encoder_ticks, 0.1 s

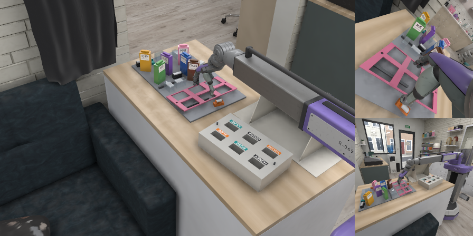R joints 3 87 305 2 -56 -4, 922 -26 951, -11 0 -99, 99 1 -11, 92, tips 15 -6 122, 23 100 120, 6 101 123, -9 32 78, -19 32 71. Torso joints 709. Base. Camera -55 771 1869, 62 -43 -65, -56 -83 1
2083,3034,305,2074,1410,2000,92,15,-6,122,23,100,120,6,101,123,-9,32,78,-19,32,71,709,0,0,2048

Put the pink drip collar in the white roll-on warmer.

2084,3032,305,2074,1412,1999,92,15,-7,122,23,100,120,6,101,123,-9,31,77,-18,32,70,709,0,0,2048
